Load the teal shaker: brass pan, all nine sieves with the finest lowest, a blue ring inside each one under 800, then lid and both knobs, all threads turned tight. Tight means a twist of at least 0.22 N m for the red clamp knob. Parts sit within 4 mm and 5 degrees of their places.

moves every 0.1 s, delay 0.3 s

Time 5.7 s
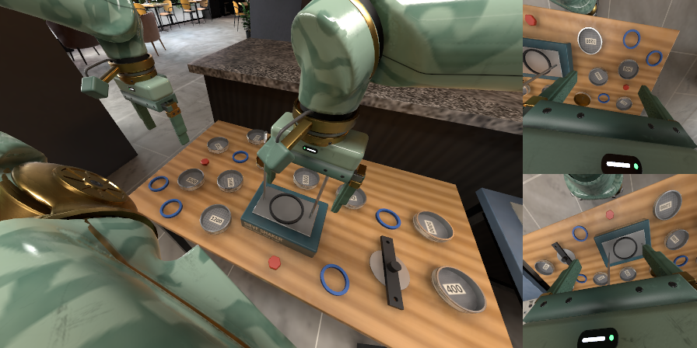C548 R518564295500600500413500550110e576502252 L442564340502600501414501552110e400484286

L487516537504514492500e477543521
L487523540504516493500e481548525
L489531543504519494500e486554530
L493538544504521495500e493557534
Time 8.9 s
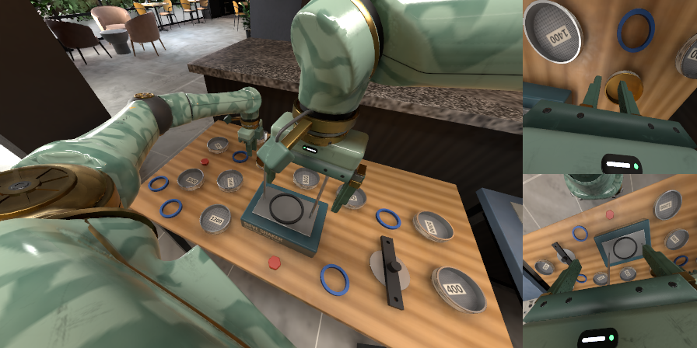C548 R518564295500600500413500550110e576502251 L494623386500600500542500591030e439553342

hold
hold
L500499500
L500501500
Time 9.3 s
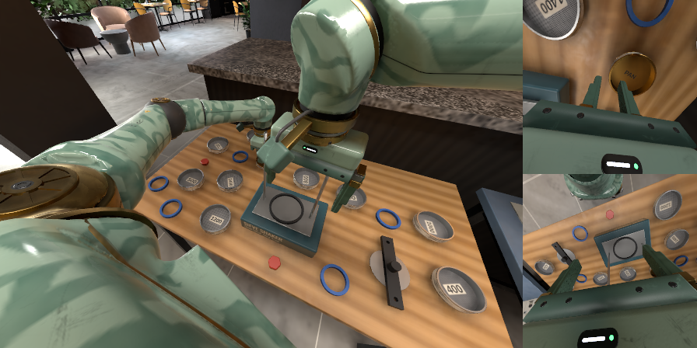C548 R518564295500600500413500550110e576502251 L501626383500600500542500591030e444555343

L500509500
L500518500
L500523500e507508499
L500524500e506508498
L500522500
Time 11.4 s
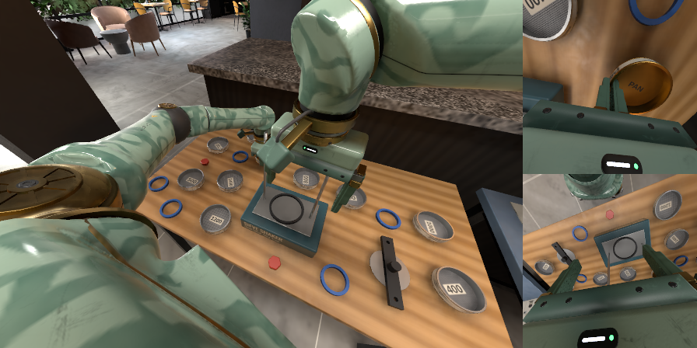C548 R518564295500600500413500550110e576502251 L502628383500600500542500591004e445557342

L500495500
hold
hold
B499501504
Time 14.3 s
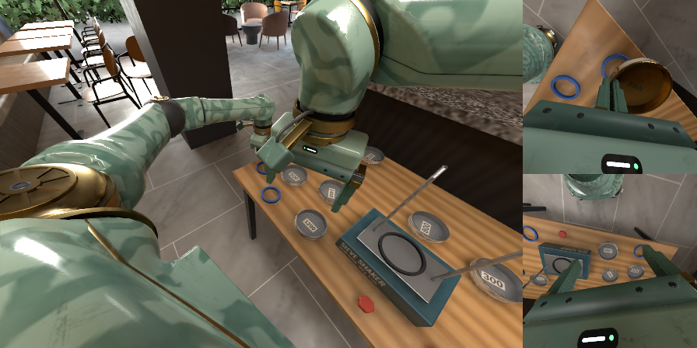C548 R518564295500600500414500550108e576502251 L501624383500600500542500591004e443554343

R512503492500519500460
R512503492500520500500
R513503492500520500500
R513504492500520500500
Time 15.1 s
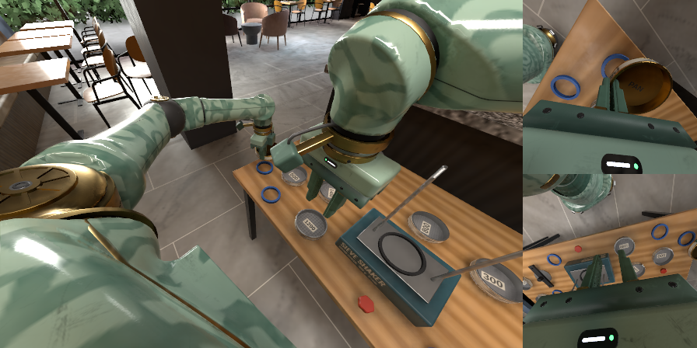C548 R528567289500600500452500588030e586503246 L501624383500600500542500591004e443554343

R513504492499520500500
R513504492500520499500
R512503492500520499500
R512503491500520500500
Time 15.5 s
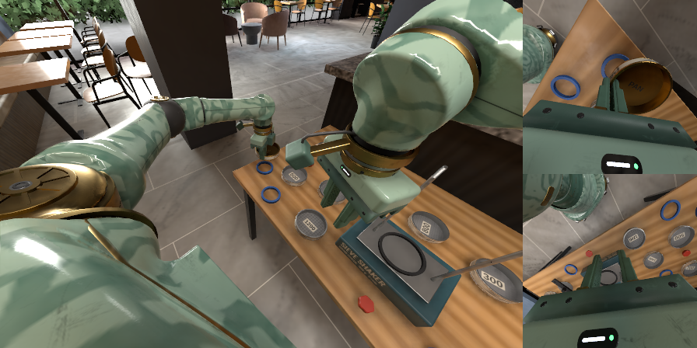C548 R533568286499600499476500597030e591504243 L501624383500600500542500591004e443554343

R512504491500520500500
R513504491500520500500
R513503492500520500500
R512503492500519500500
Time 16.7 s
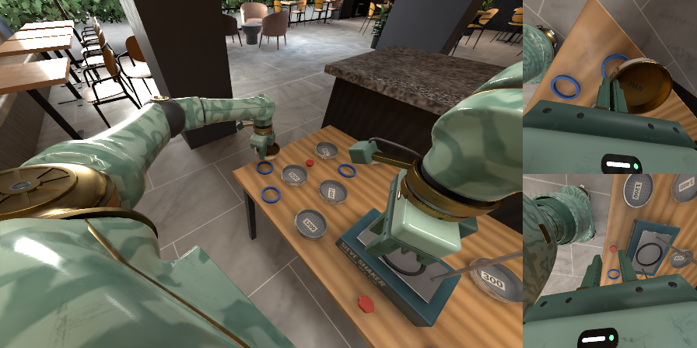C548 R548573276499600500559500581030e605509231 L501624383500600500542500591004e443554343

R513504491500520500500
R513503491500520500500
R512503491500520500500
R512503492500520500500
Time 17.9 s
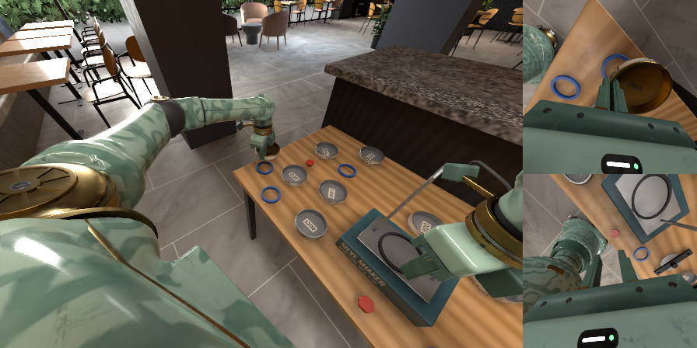C548 R565578267500600500600500507030e615515215 L502624383500600500542500591004e443554343

R513503491500520500500 L525493452500511500500
R512504491499520500500 L526493450500511500500
R512504492499520500500 L526493450499511500500
R513504492500520499500 L527493449500511500500
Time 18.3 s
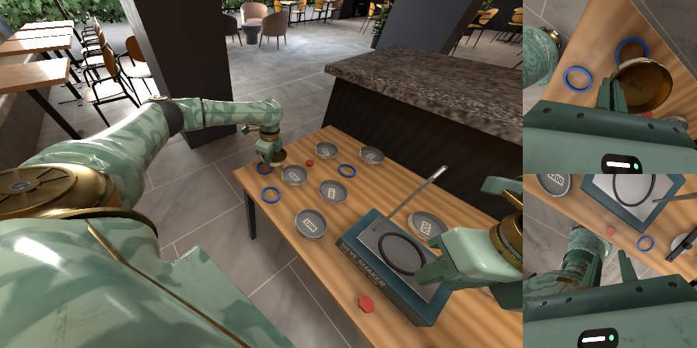C548 R570580263499600500597501478030e618517209 L510622368500600501552499585004e443554343

R513503492500519499500 L527492448500511500500
R512503491500519500500 L527492449500511500500
R512504492500520500500 L527493449499510500500
R513504492500520500500 L526494450499510500500
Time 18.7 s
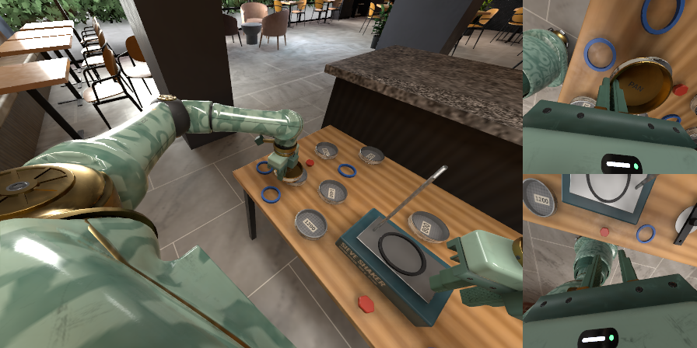C548 R576582260500600500585500448030e620520204 L522619345500600501567499575004e449554343

R513504492500520500500 L526493449500511499500
R513504492500520499500 L526492450500511499500
R514505492500520499500 L526493450500511500500
R514505493500520500500 L527494451500510500500
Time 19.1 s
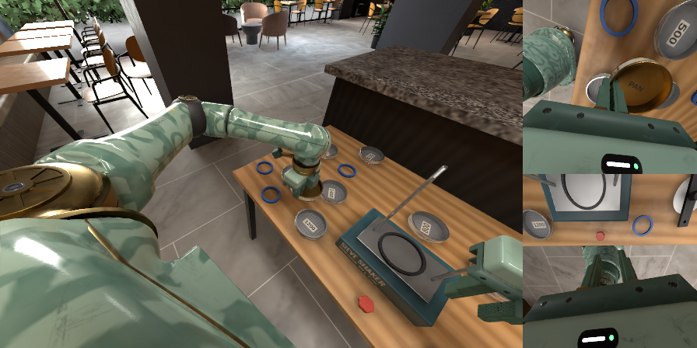C548 R580584257499600500569501428030e622523197 L532617326500600501576500565004e462554343

R515505493500520500500 L528494450500510500500
R515506494500520500500 L529495450499509500500
R516506494500520500500e500503488 L531495452499508499500
R517507495500520500500 L534496454500508499500
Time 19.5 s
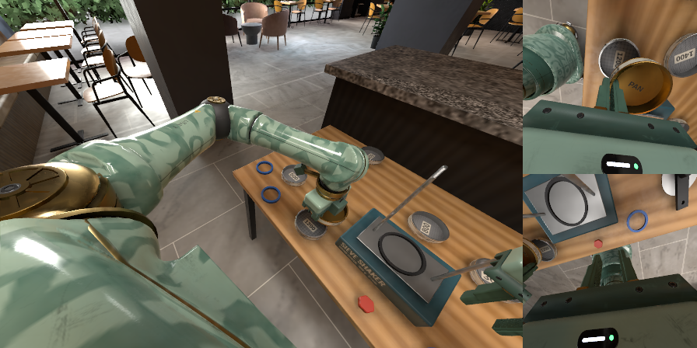C548 R587586254500600500542500409030e623526191 L545615303499600501586500552004e480553339

R518507496500520499500 L536496457500508499500
R518508496500520499500 L540497467500507499500
R519509497500520500500 L544497479500506499500
R521511498500519500500 L546497494500504499500
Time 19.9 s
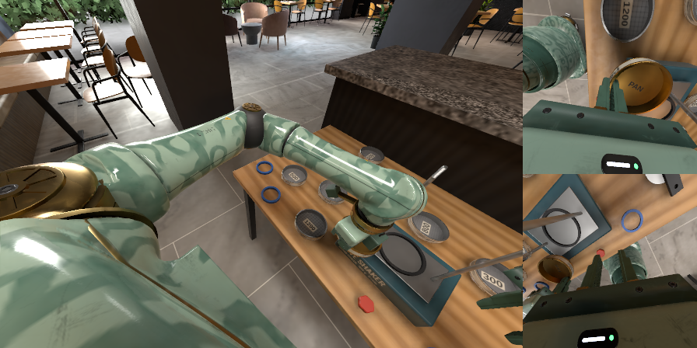C548 R594589252500600500518500402030e623528186 L557614287499600500590501543004e499553329

R523512500500520500500 L545496503500503499500
R525514502500520499500 L538497509500502498500
R529516505500520499500 L531497510500502498500
R535521509500520500500 L518498508
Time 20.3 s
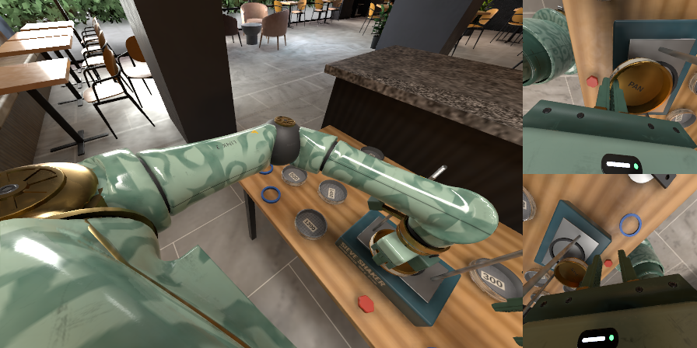C548 R604594252499600500486500401030e623531183 L578613283499600500593501536004e512553315

R540525513500520500500
R543528515500520499500
R545529517500520499500
R546530517501520499500
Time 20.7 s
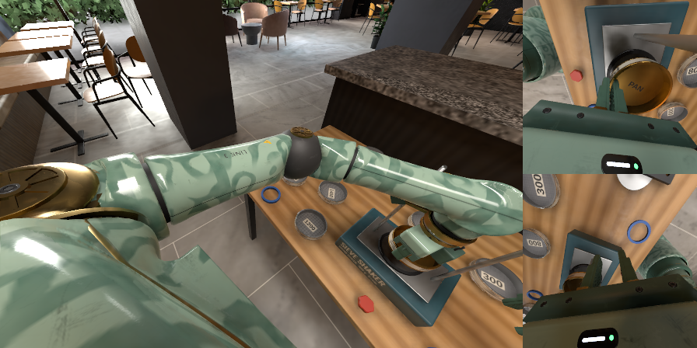C548 R617602255499600500461499408030e623536184 L584612285500600500594500535004e516553310

R546530517501520499500e499514525
R546530517501520499500
R544528517500519499500
R537524514500516499500 L500499500
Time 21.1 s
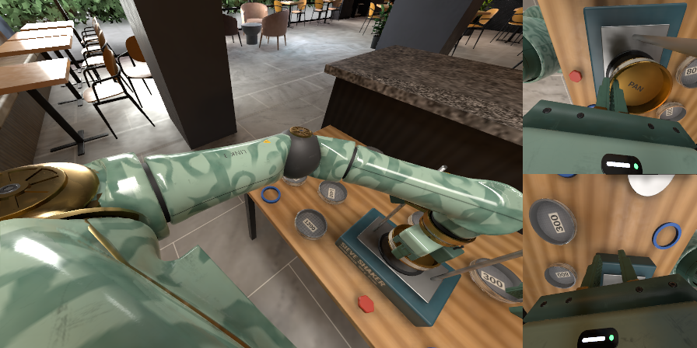C548 R638617263499600500433499425030e624542193 L584612285500600500594500535004e516553310

R528518511501512499500
R515509507501507498500
R506503503
hold
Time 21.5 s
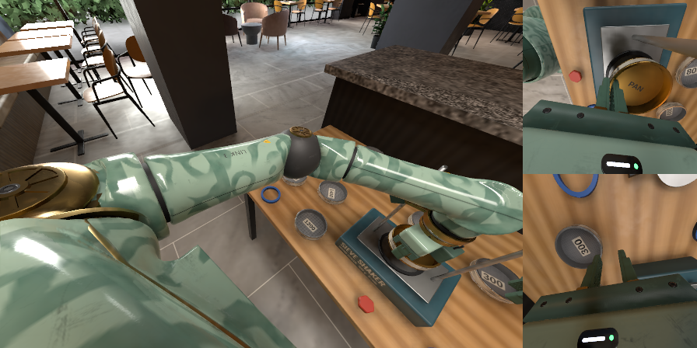C548 R652626268499600500419499441030e621549206 L584612285500600500594500535004e516553310

R499499500
hold
R499500500 L499500500
R500508501 L498506500500500499500
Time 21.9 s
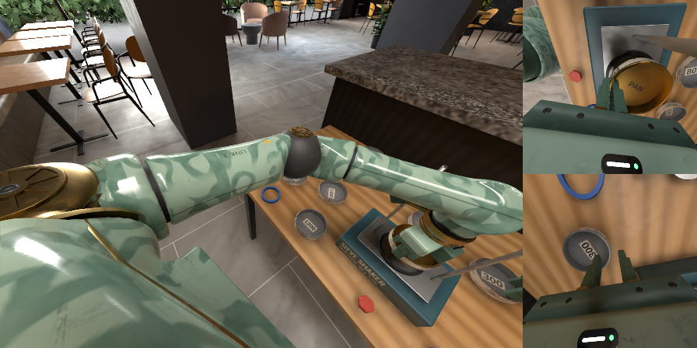C548 R653626269500600500419500442030e621550207 L584612285500600500594500535004e516553310

R500517501 L497513500
R500522501 L497514500499500499500
R500522500 L499510500
R499520501 L500508499
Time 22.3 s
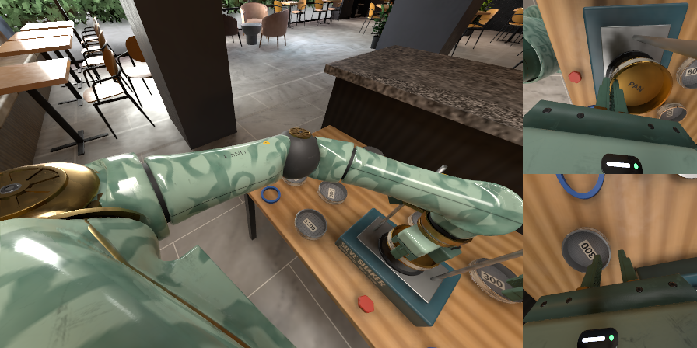C548 R653631269500600500419500442030e620552209 L583616285501600500594500535004e516555310

R499518500 L499508499
R500510500 L499505500
R500503500
hold
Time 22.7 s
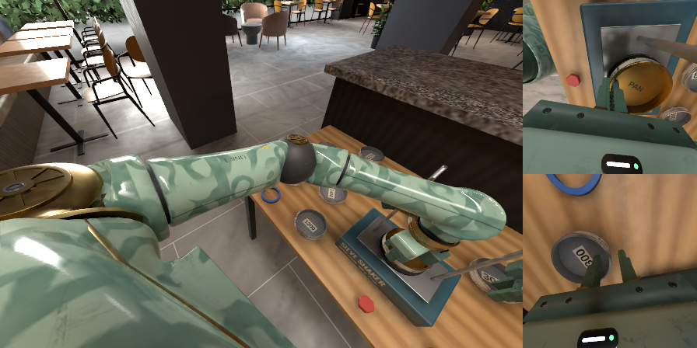C548 R653639270500600500419500442030e618557212 L583620285501600499594499535004e515558310

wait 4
R499498499 L499498499
hold
hold
L500499500
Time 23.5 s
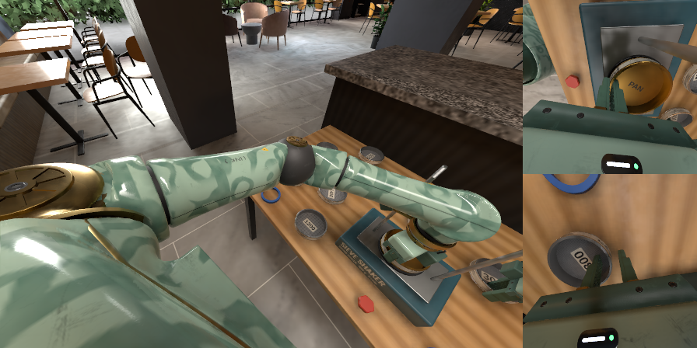C548 R653640270500600500419500442030e618557212 L583620285501600499594499535004e515558310

hold
R500500500500500500470 L500499499500500500514
hold
hold
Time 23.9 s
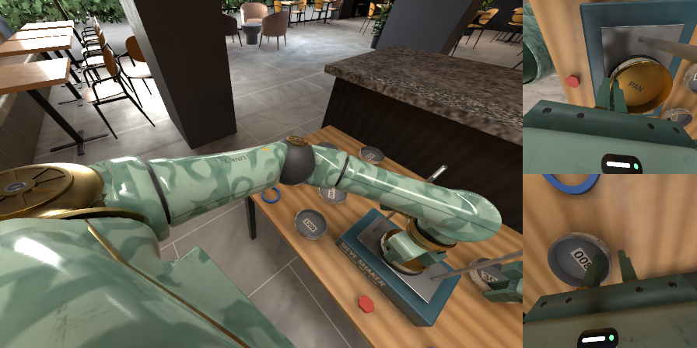C548 R653639269500600500419500442030e618557211 L583620285501600499594499535004e515558310

R499499500
R498490499 L499492500
R497475499500501500500 L499479500
R488465494500505500500 L492473504501503500506
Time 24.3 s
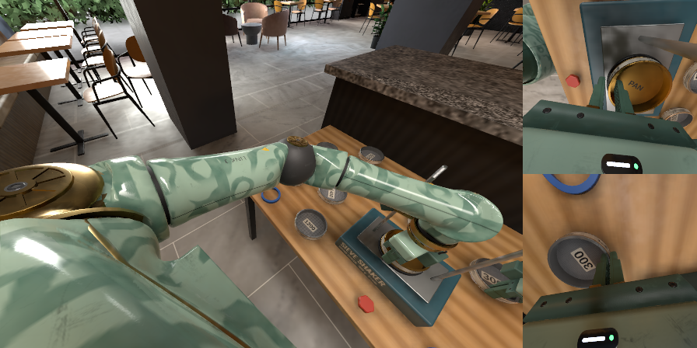C548 R653640270500600500419500442004e618557212 L583620285501600499594499535018e515558310

R472468486500510500500 L478480510502508500500
R458475479500513500500 L465492519503512501500
R451481476500513501500 L457502527504516501500
R450483476500510501500 L456507533504517501500
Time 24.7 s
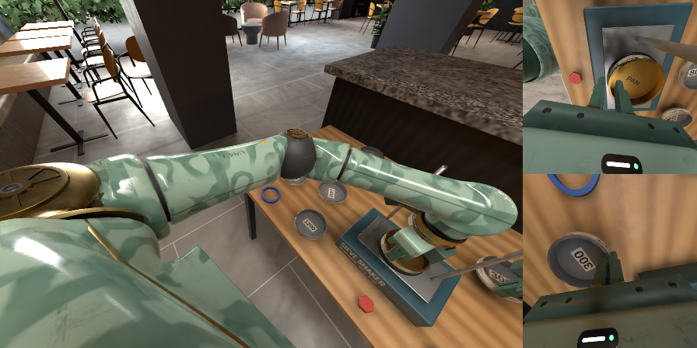C548 R650630268501600500416500446004e622550203 L581612286501600500595499532024e512554315

R449483476500506501500 L458509540504516501500
R450482478 L463508543504514501500
R450482478500498501500e499491478 L466508546503513500500
R450481478500497501500e499489481 L468507547503512499500
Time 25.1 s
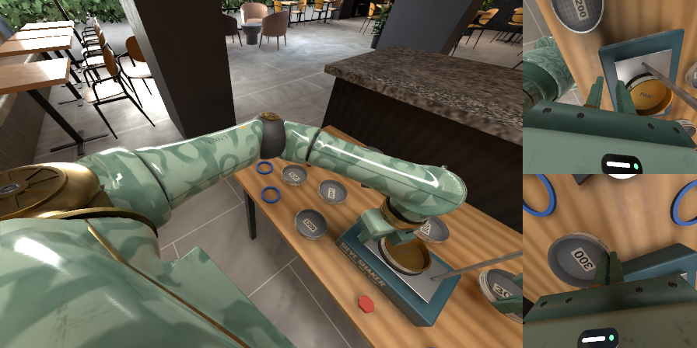C548 R630622258501600500408501460004e623546187 L565613298501600505599498511024e497555329

R449481479500496501500 L468507548504512499500
R447481484499496501500 L468508548504513500500
R447481493499496501500 L468507547504513500500
R448481507500496501500 L468507547503512499500
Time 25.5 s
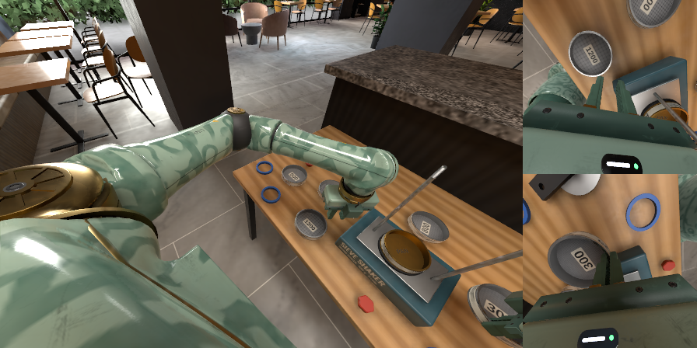C548 R607614248501600501409501458004e623542179 L549617319504599510599497490024e479558338

R451483520500495500500 L468507547503512499500
R456485533500495500500 L468507548504512499500
R463488542 L469507547504512499500
R473492547e491497558 L469507547504512499500
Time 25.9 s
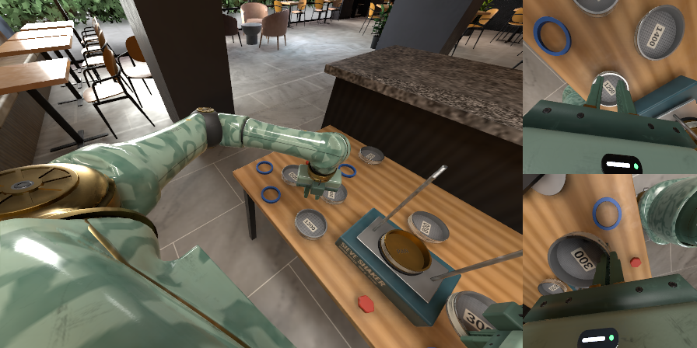C548 R586606249500600500412500452004e624541188 L536620339507599513596497472024e461561341

R485496550501501500500 L469506547504513499500
R498499550501505500500 L468506547504513499500
R510503545501508500500 L469506546503513499500
R518506538501510500500 L469506547503512499500
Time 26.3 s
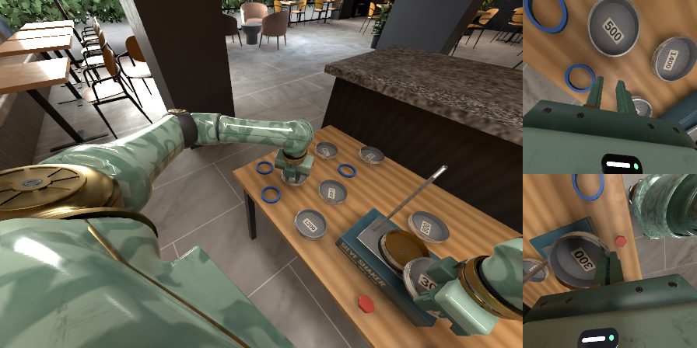C548 R575603268500600499413500451004e620540212 L523623358511598516589498455024e446561341

R522507529501510500500 L469507546504512499500
R518505519501507500500 L472506541504511499500
R509502509 L477504533503510499500
R503500502501501499500 L485502522502507499500
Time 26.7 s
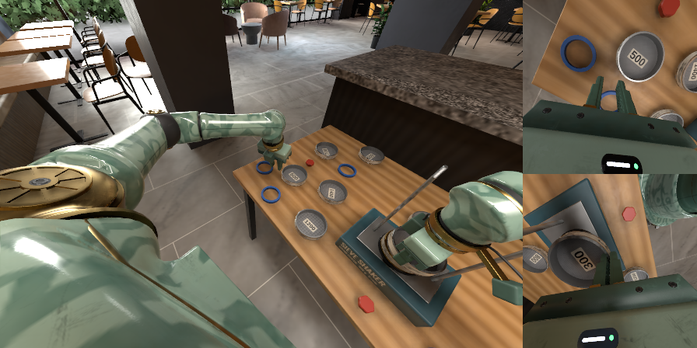C548 R579605283500600499408499461004e617542221 L512625376514597517581499442024e436561340

L493501510
L498500502
hold
hold
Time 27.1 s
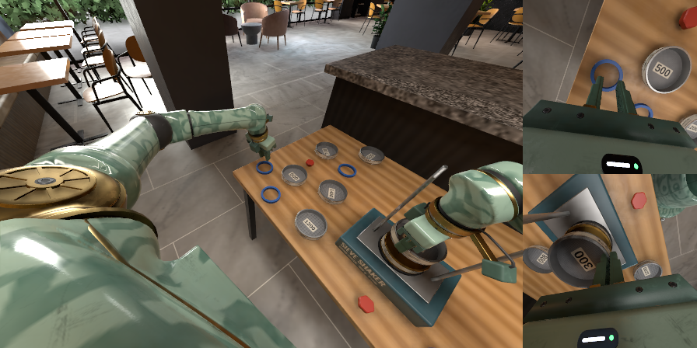C548 R583606286500600500406500465004e617543222 L503627388518597518573500432024e434561339

hold
R499506497 L500507499
R499513495 L501515499
R499514496 L501519499
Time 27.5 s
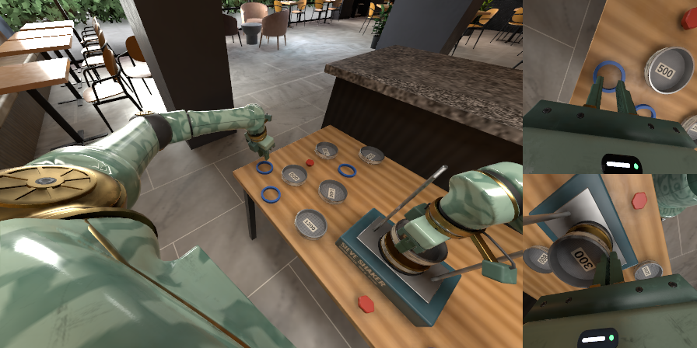C548 R583606286500600500406500465004e617543222 L503627388518597519573500432024e434561339

R500510499 L500519499
R500508500 L500519499
R501509500 L500519500
L501518499
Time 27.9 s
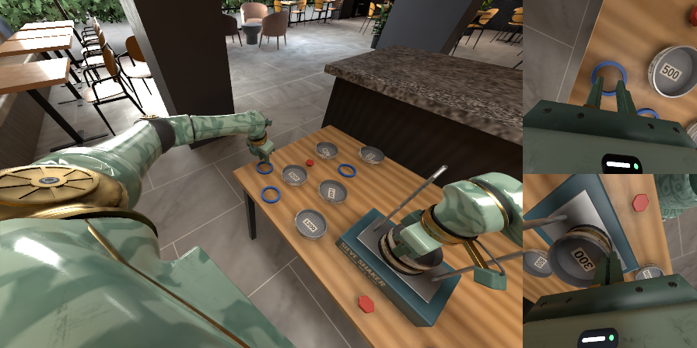C548 R583611285500600500406500465004e617546221 L503636388518597519573500432024e435564338

R500501499 L500516499
L500509499
L500503499
hold
